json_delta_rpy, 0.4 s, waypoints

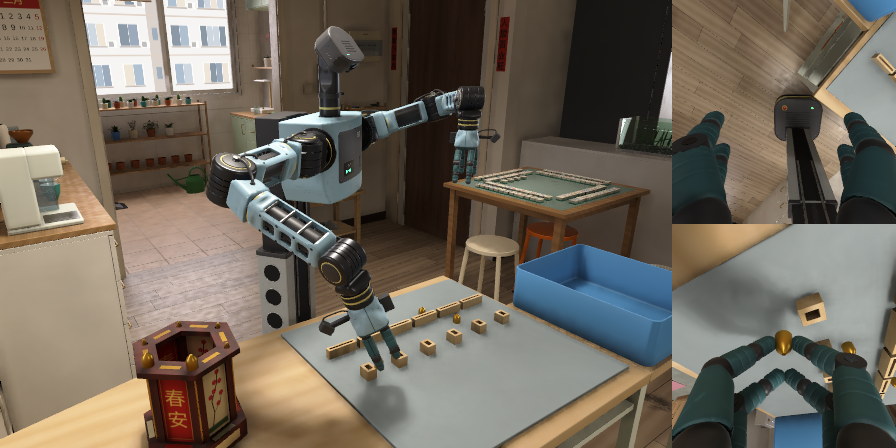R 385 -547 73, 32 20 -93, -53 85 0, 13, tips 19 -15 131, 19 14 131, -19 7 128, -19 -6 128. L 430 130 291, 0 0 -100, 0 -100 0, 112, tips 19 66 131, 19 -66 131, -19 -66 131, -19 66 131. Base. Camera 606 -1351 620, -35 88 -32, 93 37 -1

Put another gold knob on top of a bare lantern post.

{"right": {"position": {"x": -90.8, "y": -71.1, "z": 62.5}, "rotation": {"roll": 0.1, "pitch": -0.2, "yaw": -14.9}, "grip": 0.00, "thumb": {"thumb_x": 0.0, "thumb_y": 6.2, "thumb_z": -1.9}, "index": {"index_x": 0.0, "index_y": -9.4, "index_z": -3.5}, "middle": {"middle_x": 0.0, "middle_y": -1.6, "middle_z": -0.2}, "ring": {"ring_x": 0.0, "ring_y": 2.4, "ring_z": -0.8}}, "left": {"position": {"x": -0.6, "y": -0.1, "z": 0.4}}}
